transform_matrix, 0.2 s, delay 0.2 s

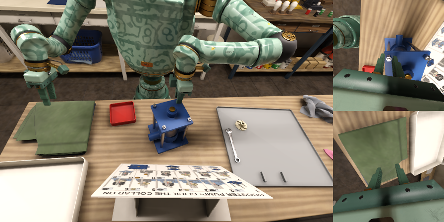R 445 -316 172, 34 -2 -94, 91 25 33, 38. L 355 175 195, -1 0 -100, 96 27 -1, 21. Base. Camera 770 148 660, -59 -2 -81, -14 99 8
right matrix: -0.223 0.913 0.341 0.445 0.969 0.246 -0.023 -0.316 -0.105 0.326 -0.940 0.172; gripper: 0.038
left matrix: -0.273 0.962 -0.011 0.355 0.962 0.273 -0.002 0.175 0.001 -0.011 -1.000 0.195; gripper: 0.021
base: 0.000 0.000 0.000

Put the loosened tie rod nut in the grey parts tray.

right matrix: -0.223 0.913 0.341 0.445 0.969 0.246 -0.023 -0.315 -0.105 0.326 -0.940 0.172
left matrix: 0.569 0.822 -0.011 0.356 0.822 -0.569 0.003 0.175 -0.004 -0.011 -1.000 0.194
